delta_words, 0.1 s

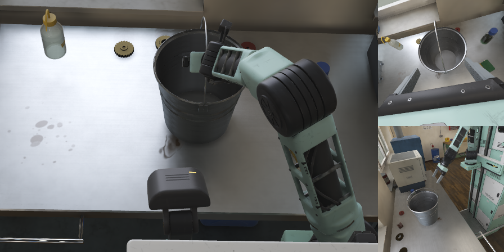R 111 1194 1010, -2 77 64, 100 2 2, 110. Camera 1635, 4 82 57, 100 -5 0

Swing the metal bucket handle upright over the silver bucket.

done
